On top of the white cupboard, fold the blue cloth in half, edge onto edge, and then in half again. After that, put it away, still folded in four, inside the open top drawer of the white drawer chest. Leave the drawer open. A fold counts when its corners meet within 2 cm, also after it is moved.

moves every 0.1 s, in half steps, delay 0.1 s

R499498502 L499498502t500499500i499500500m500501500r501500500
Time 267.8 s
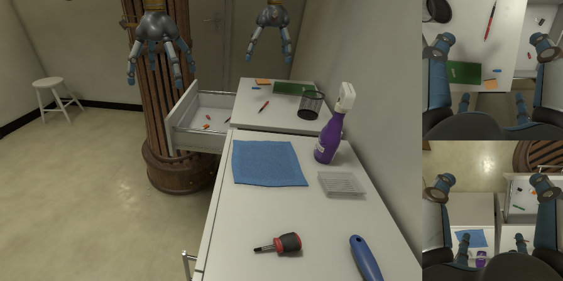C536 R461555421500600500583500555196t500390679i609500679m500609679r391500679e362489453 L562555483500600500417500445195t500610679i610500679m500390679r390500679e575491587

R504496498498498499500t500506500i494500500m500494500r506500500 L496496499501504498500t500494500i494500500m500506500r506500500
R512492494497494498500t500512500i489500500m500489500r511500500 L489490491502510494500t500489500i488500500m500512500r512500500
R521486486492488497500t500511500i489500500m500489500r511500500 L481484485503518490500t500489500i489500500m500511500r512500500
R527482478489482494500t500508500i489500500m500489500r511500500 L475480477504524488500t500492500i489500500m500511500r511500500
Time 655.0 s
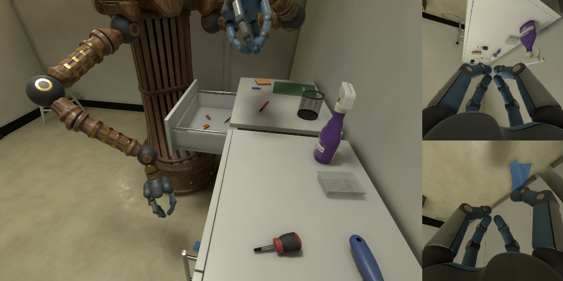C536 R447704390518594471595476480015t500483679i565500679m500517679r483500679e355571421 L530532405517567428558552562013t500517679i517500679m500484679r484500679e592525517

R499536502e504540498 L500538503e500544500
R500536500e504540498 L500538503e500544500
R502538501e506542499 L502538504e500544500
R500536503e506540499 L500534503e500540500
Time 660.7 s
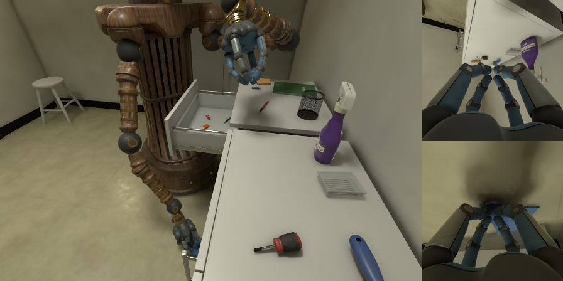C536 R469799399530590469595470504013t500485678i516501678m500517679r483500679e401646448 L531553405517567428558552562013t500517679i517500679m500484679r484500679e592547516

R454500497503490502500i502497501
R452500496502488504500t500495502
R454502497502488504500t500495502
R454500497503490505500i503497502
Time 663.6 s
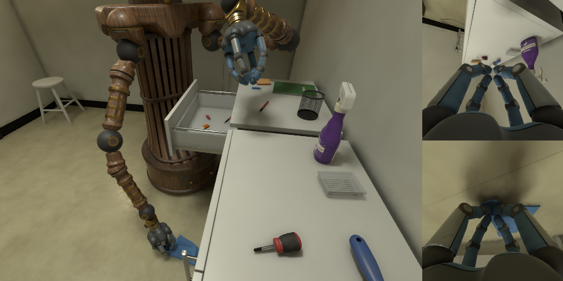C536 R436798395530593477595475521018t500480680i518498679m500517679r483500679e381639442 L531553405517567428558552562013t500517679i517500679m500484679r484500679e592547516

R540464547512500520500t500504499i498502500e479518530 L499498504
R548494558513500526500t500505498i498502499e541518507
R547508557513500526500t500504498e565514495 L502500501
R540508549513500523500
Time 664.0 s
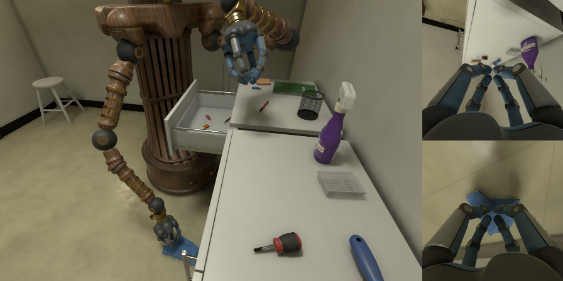C536 R444791405517598486597486519017t500481680i518499680m500517679r483500679e374642448 L530553405517567428558552562013t500517679i517500679m500484679r484500679e592547517

R530504539509500517500
R522502530506500512500 L499498504
R510500516
R503498505502500501500
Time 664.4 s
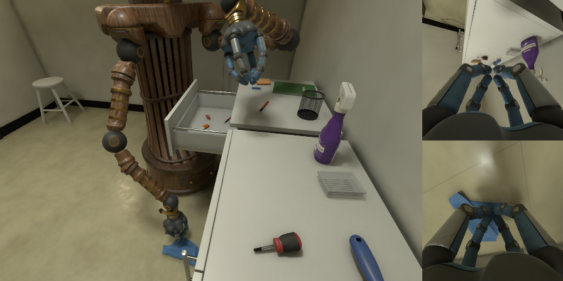C536 R450793414503600494598498519015t500483679i517500679m500517679r483500679e385644447 L530553405517567428558552562013t500517679i517500679m500484679r484500679e592547516

R501498498
hold
R500498500t500490499i508500500m500508500r492500500
hold
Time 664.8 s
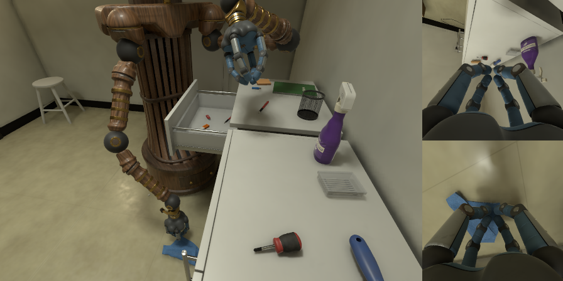C536 R451793414503600495598498519015t500483679i517500679m500517679r483500679e386644447 L530553405517567428558552562013t500517679i517500679m500484679r484500679e592547516

Rt500489498i508500500m500508500r492500500
Rt500485500i508500500m500508500r492500500
Rt500483501i508500500m500508499r492500500
Rt500480502m500508499
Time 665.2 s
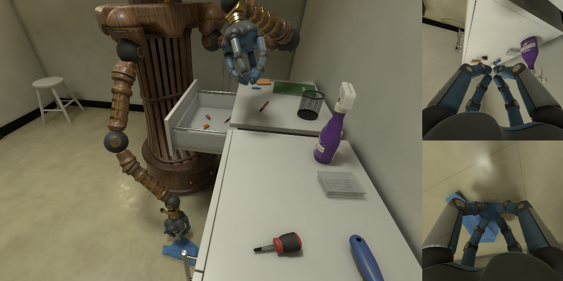C536 R451793414503600495598498519039t500468678i526500678m500526679r474500679e386644447 L530553405517567428558552562013t500517679i517500679m500484679r484500679e592547516

Rt500479501m500509500
Rt500478500m500511501
Rt500480499m500512501r499500500
Rm500512501
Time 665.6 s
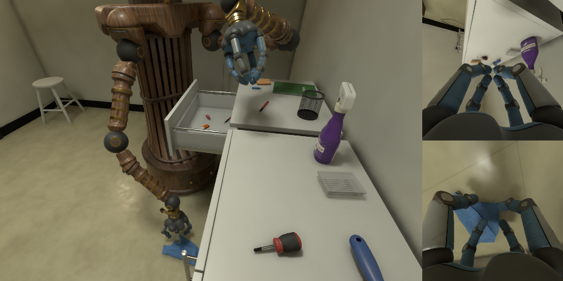C536 R451793414503600495598498519077t500441679i532500679m500537678r468500679e386644447 L530553405517567428558552562013t500517679i517500679m500484679r484500679e592547516

Rt500494500m500513501
Rm500513501
Rm500513500
Rm500513500
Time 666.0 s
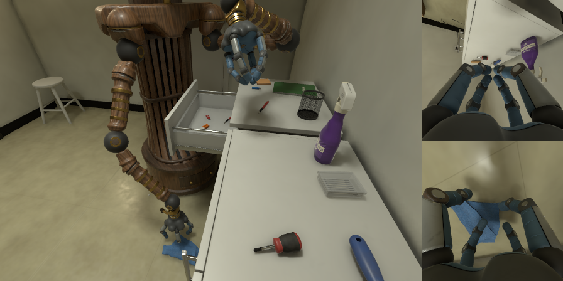C536 R451793414503600495598498519105t500428679i532500679m500553679r468500679e386644447 L530553405517567428558552562013t500517679i517500679m500484679r484500679e592547516

Rm500513499
R500498500m500512499
hold
R501498498m500504500
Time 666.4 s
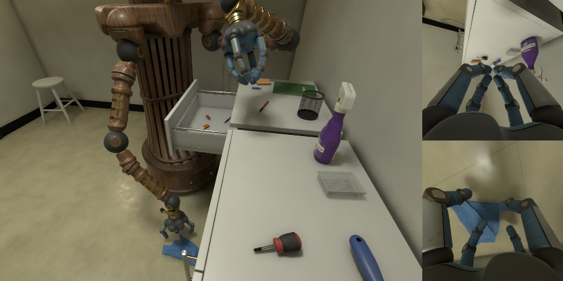C536 R451793414503600495598498519121t500428679i532500679m500568679r468500679e386644447 L530553405517567428558552562013t500517679i517500679m500484679r484500679e592547516

hold
hold
R499498502
R499506502
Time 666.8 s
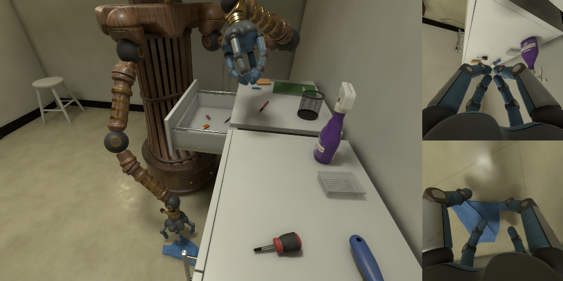C536 R451793414503600495598498519125t500428679i532500679m500572679r468500679e387644447 L530553405517567428558552562013t500517679i517500679m500484679r484500679e592547516

R502518504
R502522507
R501520508
R502518507
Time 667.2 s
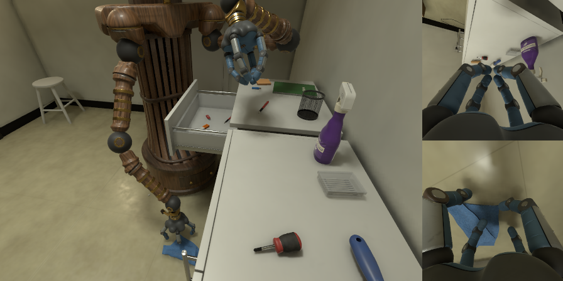C536 R451797415503600495598498519125t500428679i532500679m500572679r468500679e390645448 L530553405517567428558552562013t500517679i517500679m500484679r484500679e592547516

R502510501
R498504499499500502500
R499502502
R500502503
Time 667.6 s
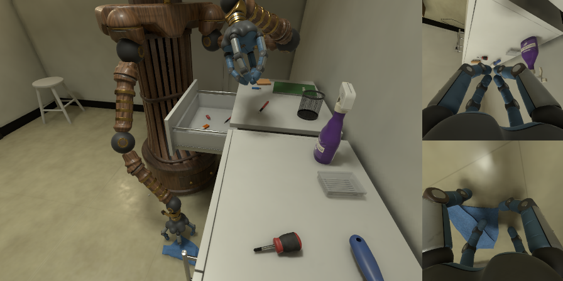C536 R451800415502600495598499519125t500428679i532500679m500572679r468500679e393647450 L530553405517567428558552562013t500517679i517500679m500484679r484500679e592547516

R500502500
R500504500
hold
R499502502
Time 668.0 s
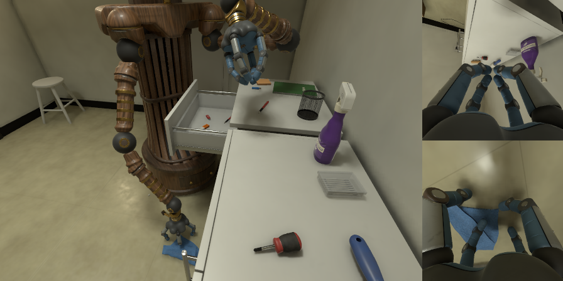C536 R451801415502600495598499519125t500428679i532500679m500572679r468500679e394648450 L530553405517567428558552562013t500517679i517500679m500484679r484500679e592547516

R500502500
R500502500i501500501
hold
Ri502501502
Ri502501503
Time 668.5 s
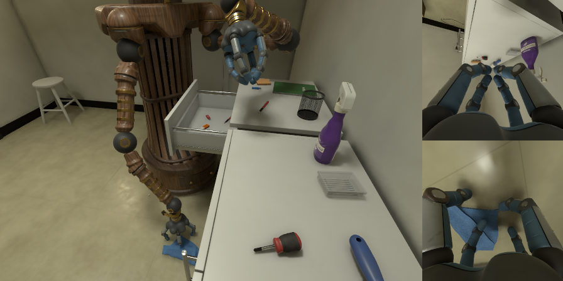C536 R451801415502600495598499519125t500428679i532500678m500572679r467500679e395648451 L530553405517567428558552562013t500517679i517500679m500484679r484500679e592547516

hold
Ri492501501r508500501
hold
Ri492501500r508500500
Ri492502500r509500499
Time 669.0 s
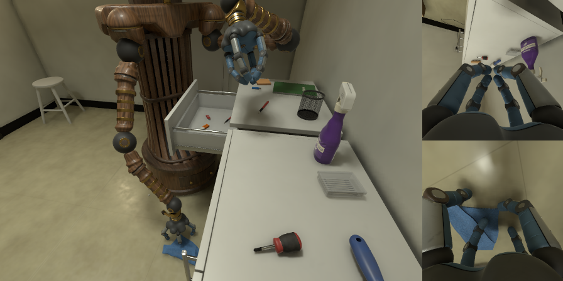C536 R451801416502600495598499519125t500428679i529499681m500572679r472500680e394648450 L530553405517567428558552562013t500517679i517500679m500484679r484500679e592547516

Ri492502500
Ri492503500r505500499
Ri490504499
Ri488504496
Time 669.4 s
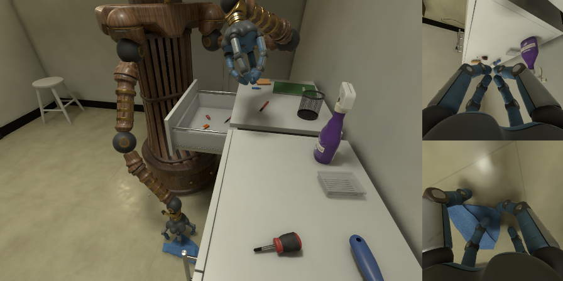C536 R451800416502600496598499519125t500428679i527499682m500572679r479500680e394647450 L530553405517567428558552562013t500517679i517500679m500484679r484500679e592547516

Ri484504493
Ri483504492
Ri497499497
Ri505497501
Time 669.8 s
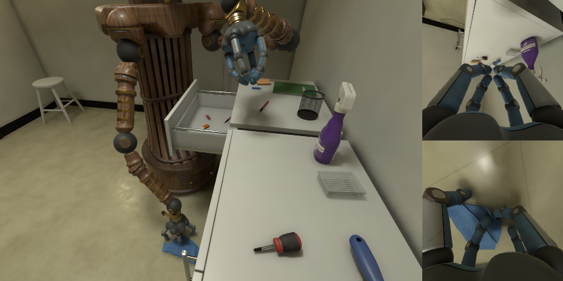C536 R451801415502600495598499519125t500428679i511503676m500572679r482500678e395648450 L531553405517567428558552562013t500517679i517500679m500484679r484500679e592547516

Ri508497503
hold
hold
Ri487500494r512500495
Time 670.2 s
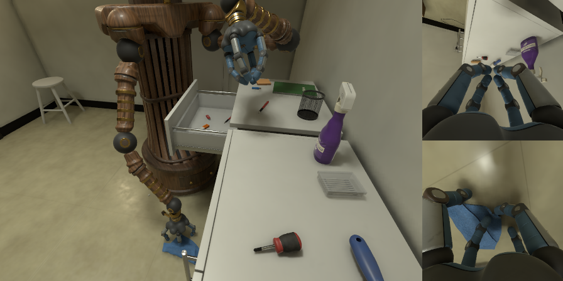C536 R451801415502600494598499519125t500428679i518500678m500572679r482500678e395648451 L530553405517567428558552562013t500517679i517500679m500484679r484500679e592547516

Rt500499499i485500492r515500492
Ri486500492r515500492
Ri486500492r514500492
Rt500500501
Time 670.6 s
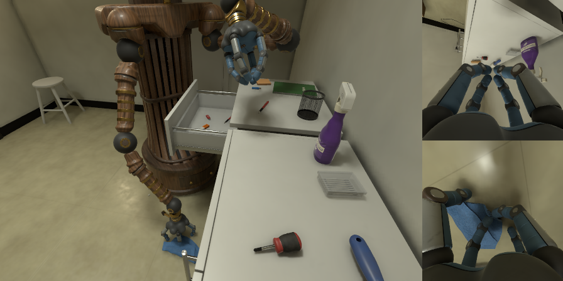C536 R451801415502600494598499519125t500427678i511500675m500572679r489500675e395648451 L530553405517567428558552562013t500517679i517500679m500484679r484500679e592547516

hold
Rt500500502r515500491
Ri486500491
Rt500500501m501500500
hold
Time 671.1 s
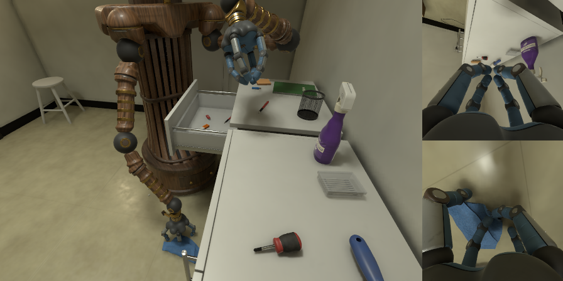C536 R451801415502600494598500519125t500428680i510500675m500572679r489500676e395648451 L530553405517567428558552562013t500517679i517500679m500484679r484500679e592547516

Rt500500499
Rt500500498
Rt500499497
R500488500
R501474498t500500501m500500501
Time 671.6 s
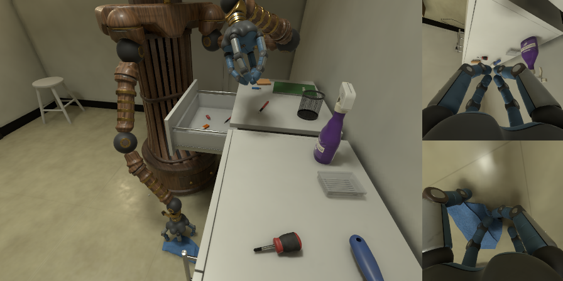C536 R451801415502600494598499519125t500428678i510500675m500572679r489500676e395648451 L530553405517567428558552562013t500517679i517500679m500484679r484500679e592547516

R499466494m499500500
R498476499
hold
hold
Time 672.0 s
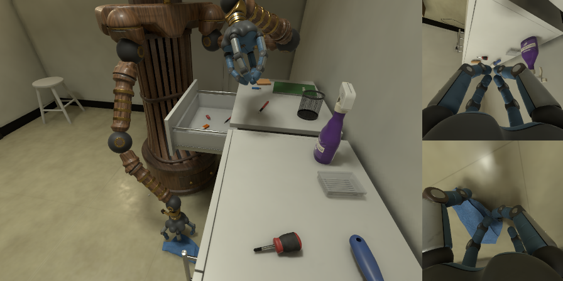C536 R451796415502600494598499519125t500428679i510500675m500572679r489500676e390646448 L530553405517567428558552562013t500517679i517500679m500484679r484500679e592547516

hold
R499480494498496499500
R497462488498492499500
R495452481498490499500
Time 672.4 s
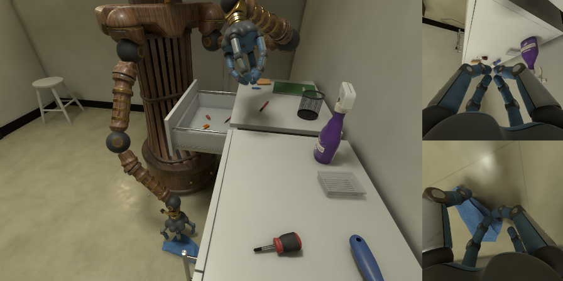C536 R451793414503600494598499521125t500428679i510500675m500572679r489500676e388645448 L530553405517567428558552562013t500517679i517500679m500484679r484500679e592547516

R499446479498490496500
R497442478498488496500
R496444479500488497500
R498452480500490497500
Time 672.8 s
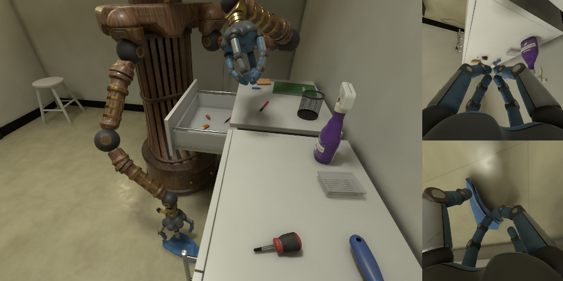C536 R450782409506600492596497529125t500428679i510501675m500572679r489500676e379638443 L530553405517567428558552562013t500517679i517500679m500484679r484500679e592547516

R498460486500492497500e485472478
R499476494
hold
hold
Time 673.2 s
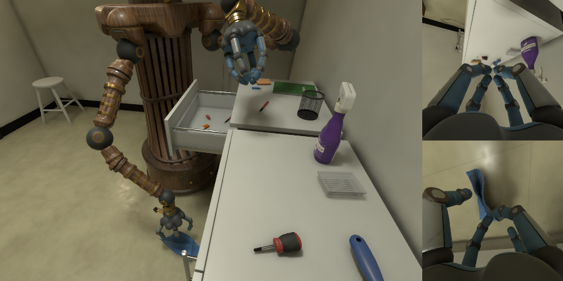C536 R450775406508599492594495534125t500428679i510501675m500572679r489500676e374633438 L530553405517567428558552562013t500517679i517500679m500484679r484500679e592547516

hold
R500498500
hold
R498494499
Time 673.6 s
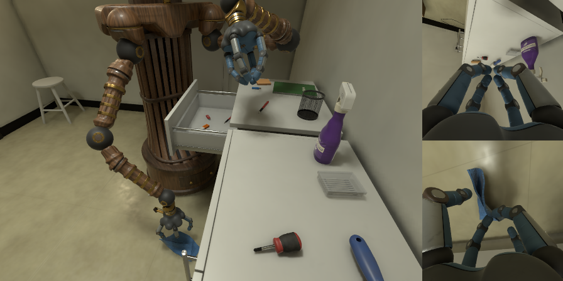C536 R450775406508599493594495534125t500428679i510501675m500572679r489500676e374633438 L530553405517567428558552562013t500517679i517500679m500484679r484500679e592547516

R498478493497494500500
R497460488496488499500
R496444482494486498500
R497434478492484497500
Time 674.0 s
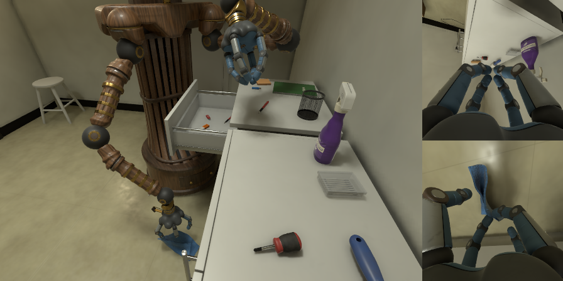C536 R449769404508599491592496539125t500428679i510501675m500572679r489500676e372630437 L530553405517567428558552562013t500517679i517500679m500484679r484500679e592547516

R496430476492480497500
R493430477494480498500
R493430477494482498500
R495430478494482498500
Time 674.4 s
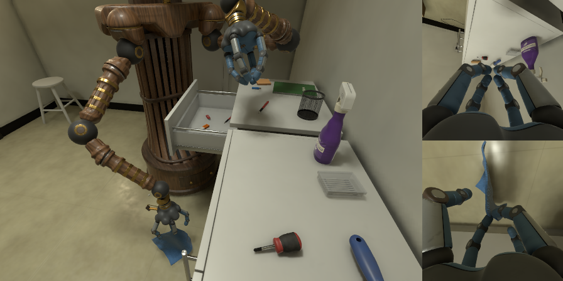C536 R448754399512598487585497552125t500428679i510501675m500572679r489499676e363620432 L530553405517567428558552562013t500517679i517500679m500484679r484500679e592547516

R495430478492480497500
R493430477491480498500e480440474
R492430478493480499500e484436472
R493430479493478499500
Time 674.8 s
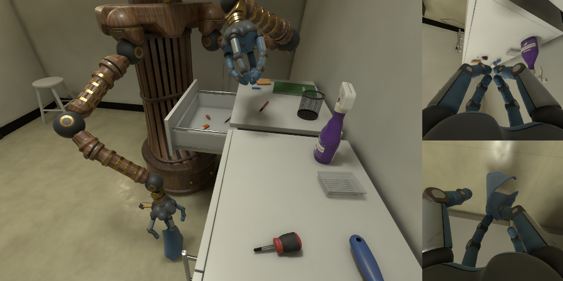C536 R447738393516597483576499565125t500428679i510501675m500572679r489499676e357607427 L530553405517567428558552562013t500517679i517500679m500484679r484500679e592547516

R493430479493478499500
R493430479493480499500
R492434481493482499500
R492440484493482499500
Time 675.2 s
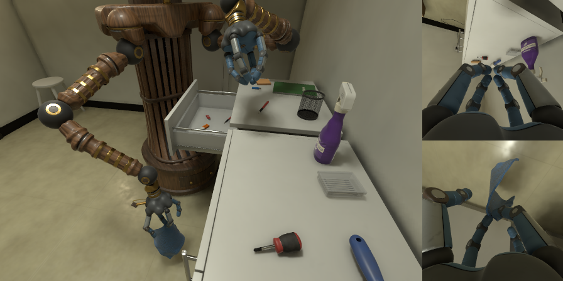C536 R445723389519596480565503576125t500428679i510501675m500572679r489499676e352593423 L530553405517567428558552562013t500517679i517500679m500484679r484500679e592547516

R496452486493486499500
R497464490496490499500
R498480496
hold
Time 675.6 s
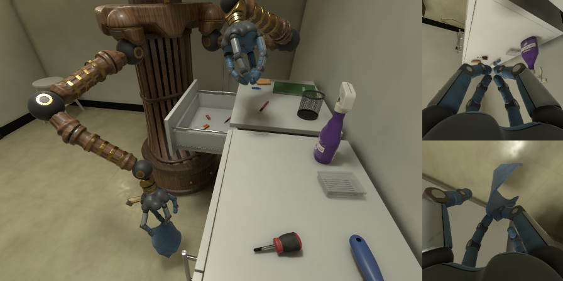C536 R444714386521595478557506582125t500428679i510502675m500572679r488499676e349583421 L530553405517567428558552562013t500517679i517500679m500484679r484500679e592547516

hold
hold
hold
hold
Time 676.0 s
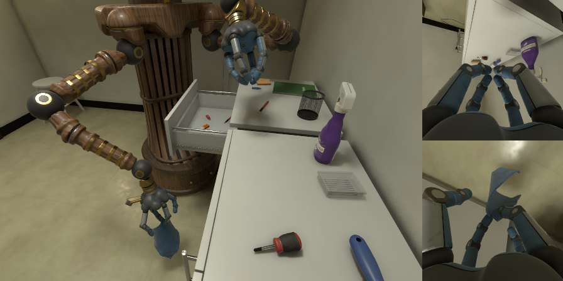C536 R444714386522595478557506582125t500428679i510502675m500572679r488499676e349583421 L530553405517567428558552562013t500517679i517500679m500484679r484500679e592547516

hold
hold
hold
hold
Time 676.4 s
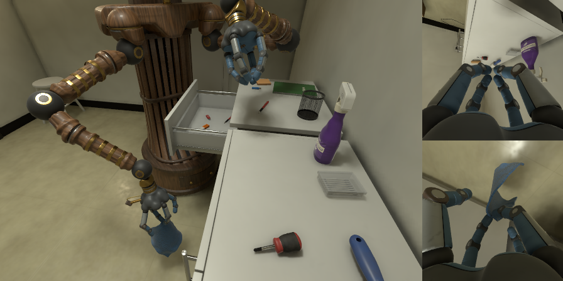C536 R444714386522595478557506582125t500428679i510502675m500572679r489499676e349583421 L530553405517567428558552562013t500517679i517500679m500484679r484500679e592547516

hold
hold
hold
hold
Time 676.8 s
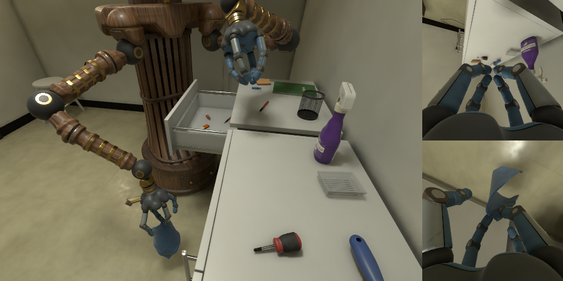C536 R444714386522595478557506582125t500428679i510502675m500572679r488499676e349583421 L530553405517567428558552562013t500517679i517500679m500484679r484500679e592547516

hold
hold
hold
hold
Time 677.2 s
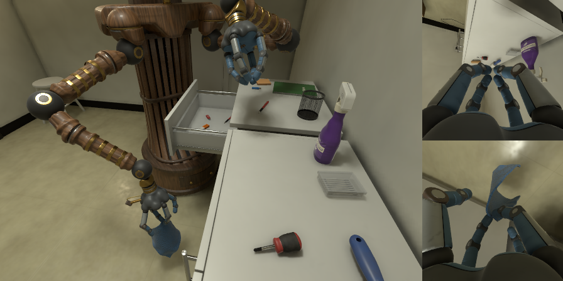C536 R444714386522595478557506582125t500428679i510502675m500572679r489499676e349583421 L530553405517567428558552562013t500517679i517500679m500484679r484500679e592547516

hold
hold
hold
hold
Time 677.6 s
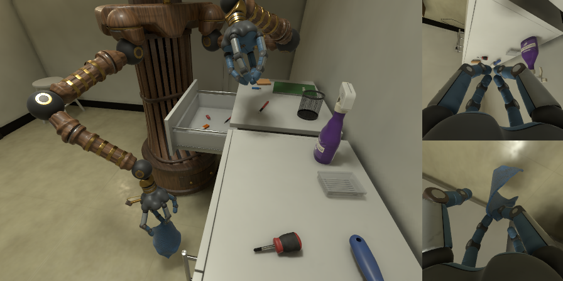C536 R444714386522595478557506582125t500428679i510502675m500572679r488499676e349583421 L530553405517567428558552562013t500517679i517500679m500484679r484500679e592547516

hold
hold
hold
hold
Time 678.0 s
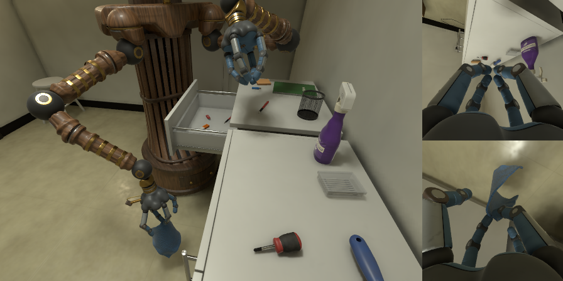C536 R444714386522595478557506582125t500428679i510502675m500572679r488499676e349583421 L530553405517567428558552562013t500517679i517500679m500484679r484500679e592547516

hold
hold
hold
hold
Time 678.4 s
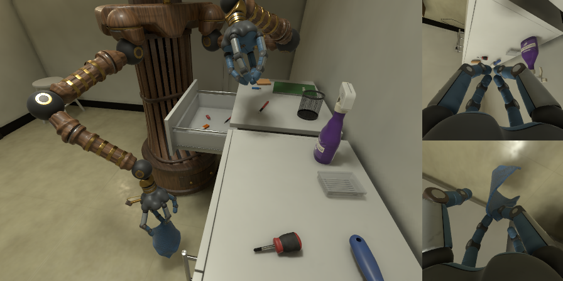C536 R444714386522595478557506582125t500428679i510502675m500572679r488499676e349583421 L530553405517567428558552562013t500517679i517500679m500484679r484500679e592547516

hold
hold
hold
hold
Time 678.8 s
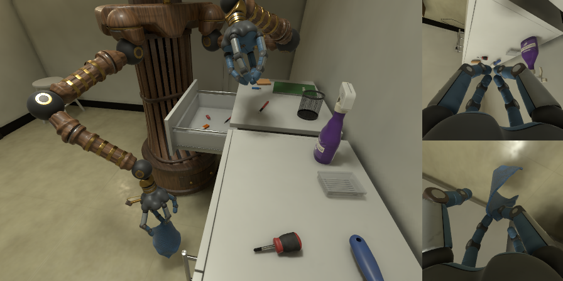C536 R444714386522595478557506582125t500428679i510502675m500572679r488499676e349583421 L530553405517567428558552562013t500517679i517500679m500484679r484500679e592547516

hold
hold
hold
hold
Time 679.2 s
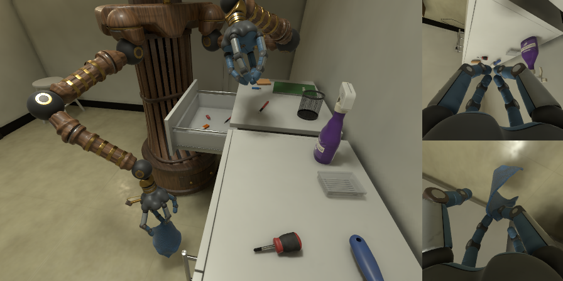C536 R444714386522595478557506582125t500428679i510502675m500572679r488499676e349583421 L530553405517567428558552562013t500517679i517500679m500484679r484500679e592547516

L500496503
R500492500 L500492503
R500484500e505486497 L500486503e498490499
R499476502e507478498 L500478503e500480500
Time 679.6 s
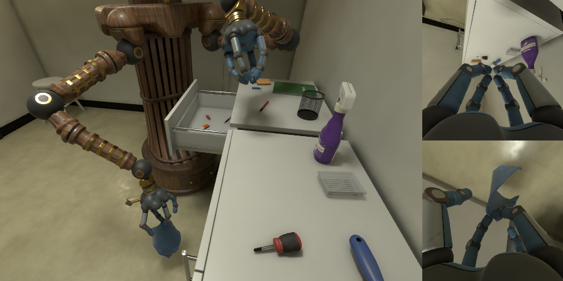C536 R444713386522595478557506582125t500428679i510502675m500572679r488499676e349582421 L530552405517567428558552562013t500517679i517500679m500484679r484500679e592547516

R500470503e507472498 L502470504e500474500
R500466503e507468498 L502466504e498470499
R502458501e505464497 L500458503e500464497
R500450500e502458497 L500452503e498460496
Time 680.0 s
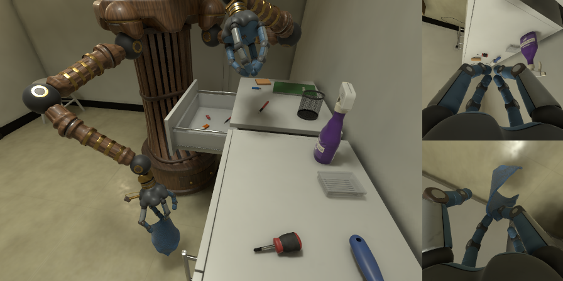C536 R444706386522595478557506582125t500428679i510502675m500572679r488499676e349576421 L531545405517567428558552562013t500517679i517500679m500484679r484500679e592541517

R499450502e502458497 L499452504e498460496
R499458502e504462498 L500456503e498464496
R502460501e507462498 L500458503e500464497
R502456501e507460498 L500456503e498460499
